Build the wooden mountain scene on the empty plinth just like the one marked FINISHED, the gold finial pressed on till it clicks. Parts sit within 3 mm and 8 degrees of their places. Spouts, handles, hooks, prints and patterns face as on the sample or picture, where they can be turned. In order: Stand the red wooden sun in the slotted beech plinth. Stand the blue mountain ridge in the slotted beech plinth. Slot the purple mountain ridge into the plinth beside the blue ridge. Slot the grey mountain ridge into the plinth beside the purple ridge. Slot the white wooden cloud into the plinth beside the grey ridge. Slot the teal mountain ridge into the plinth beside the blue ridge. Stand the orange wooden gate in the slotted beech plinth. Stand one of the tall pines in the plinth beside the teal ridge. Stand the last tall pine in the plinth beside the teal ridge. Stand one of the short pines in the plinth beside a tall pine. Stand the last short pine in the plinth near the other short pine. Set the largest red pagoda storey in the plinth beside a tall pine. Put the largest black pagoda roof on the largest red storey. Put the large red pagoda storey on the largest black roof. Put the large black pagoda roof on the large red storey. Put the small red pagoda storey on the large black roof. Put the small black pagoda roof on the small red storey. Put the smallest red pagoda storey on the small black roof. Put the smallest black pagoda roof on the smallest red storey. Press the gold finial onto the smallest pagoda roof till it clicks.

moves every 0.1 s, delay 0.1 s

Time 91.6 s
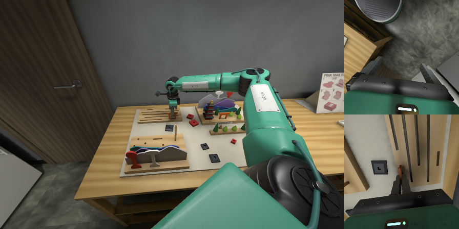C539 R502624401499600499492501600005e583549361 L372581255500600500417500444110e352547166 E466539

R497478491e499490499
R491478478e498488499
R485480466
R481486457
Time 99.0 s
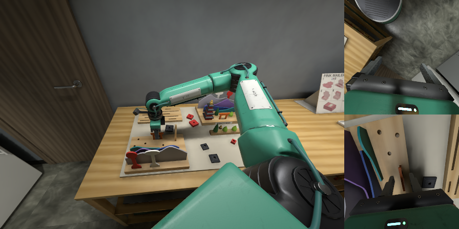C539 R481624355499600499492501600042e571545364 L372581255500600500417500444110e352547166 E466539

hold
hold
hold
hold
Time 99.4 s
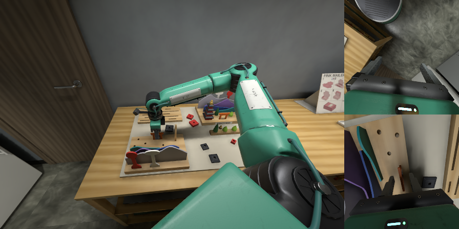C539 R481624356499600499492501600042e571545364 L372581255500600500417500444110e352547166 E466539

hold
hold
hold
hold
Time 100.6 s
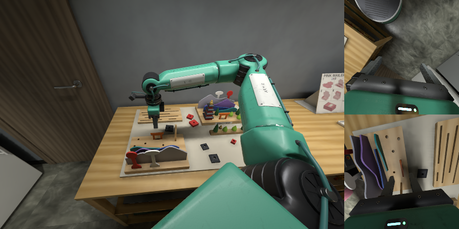C539 R481599356499600499492500600042e573535361 L372581255500600500417500444110e352547166 E466539

R501479499
R501487500
R501494500
hold
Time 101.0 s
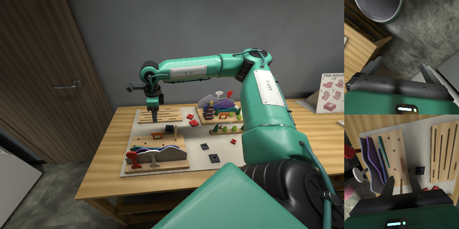C539 R481593356500600499492501600042e574533360 L372581255500600500417500444110e352547166 E466539

hold
B498501496
B492503483
B483506466
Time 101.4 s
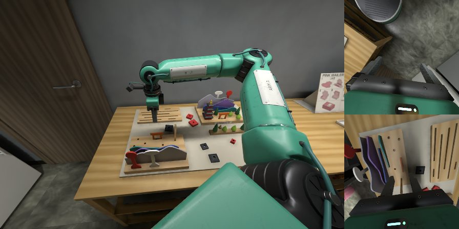C539 R481593355500600499492501600042e574532360 L372581255500600500417500444110e353547166 E466539

B475510451
B470513441
B467514436
B468513437
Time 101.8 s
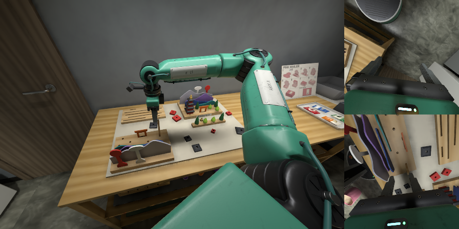C539 R481593355499600499492500600042e573533360 L372581255500600500417500444110e352547166 E466539

B471512442
B477509453
B484506468
B493503485
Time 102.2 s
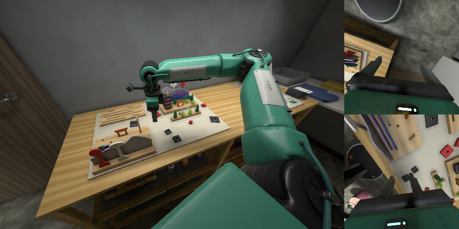C539 R481593356499600499492500600042e573533361 L372581255500600500417500444110e352547167 E466539

hold
hold
hold
hold
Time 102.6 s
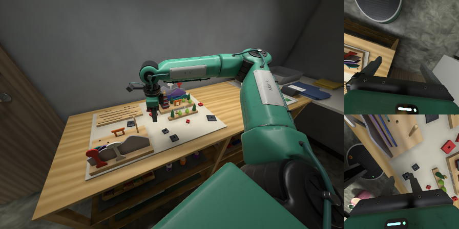C539 R481593356500600499492501600042e574533360 L372581255500600500417500444110e352547166 E466539

hold
hold
hold
R503495502500501500500
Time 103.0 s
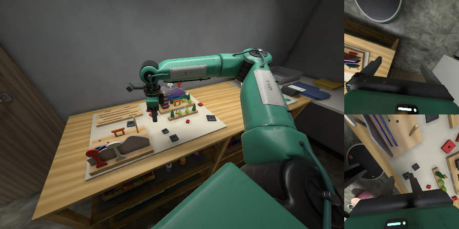C539 R481593356500600499492501600042e574533360 L372581255500600500417500444110e352547166 E466539

R507491506500502500500
R512492512500503500500
R518495518500505500500
R525499527500508500500
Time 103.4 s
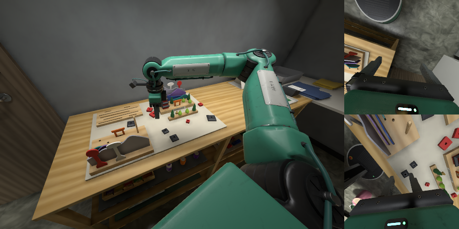C539 R486590361500600499497501600042e578533359 L372581255500600500417500444110e352547166 E466539

R532503535500510500500
R536506539500512500500e528510492
R537509540500512500500e526510492
R536510539500512500500e522511493
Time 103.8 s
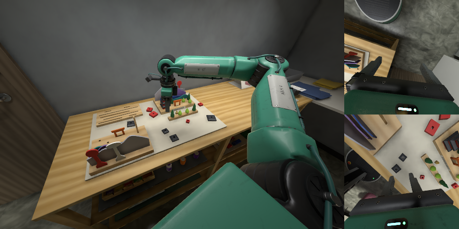C539 R500593377499600499513501599042e590538356 L372581255500600500417500444110e352547166 E466539

R536511540501512500500e520511493
R536512540501511500500e516511494
R536514539500511500500e514512495
R535515539500512500500e511510496
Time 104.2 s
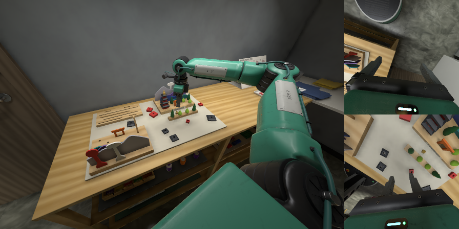C539 R515599395499600499531502595042e598543353 L372581255500600500417500444110e352547166 E466539

R535515539501512500500e506507498
R535516538501511499500
R534517537501511500500
R532518536501510500500
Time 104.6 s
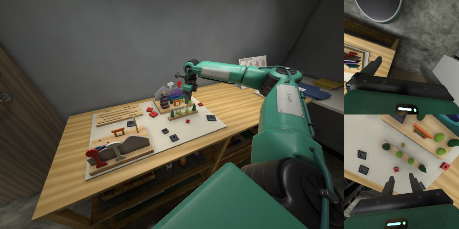C539 R531606412499600499547501588042e601547352 L372581255500600500417500444110e352547166 E466539

R529520532500509500500
R523519526500508500500
R517517519501506500500
R510512511501503500500
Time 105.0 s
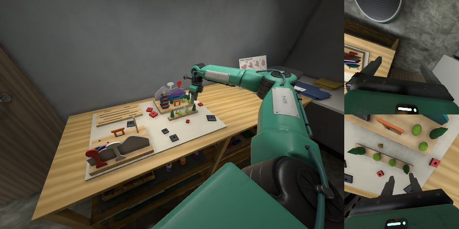C539 R541615424499600499557502582042e600550353 L372581255500600500417500444110e352547166 E466539

R505508504501502499500
R501504500
hold
hold
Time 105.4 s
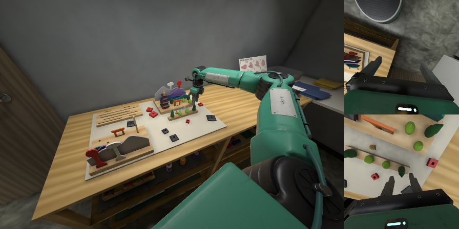C539 R542618425500600500559501581042e600551353 L372581255500600500417500444110e352547166 E466539

hold
hold
hold
R500498499
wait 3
R500504498500500501500
R501511498
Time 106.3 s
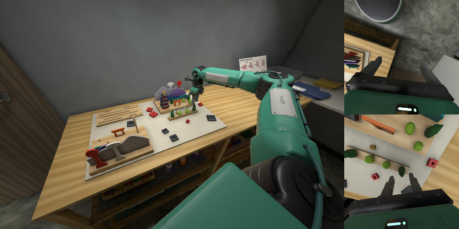C539 R542618425499600500559501581042e600551353 L372581255500600500417500444110e352547166 E466539

R501521499e496504503
R500529500e494506504
R500528499e494506504
R501522499
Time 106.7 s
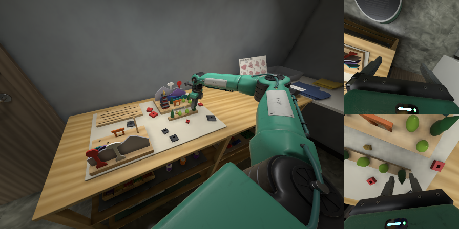C539 R542630425499600499559501581042e599553354 L372581255500600500417500444110e352547166 E466539

R501514499
R500508499
R500503499
hold
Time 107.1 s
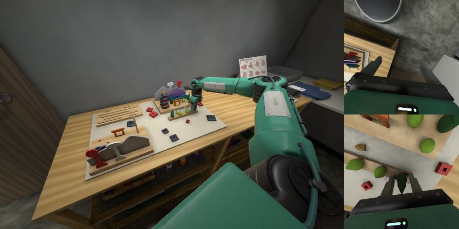C539 R542634425499600499559501581042e598555354 L372581255500600500417500444110e352547166 E466539

hold
R501499499500500500473
hold
R500499499
hold
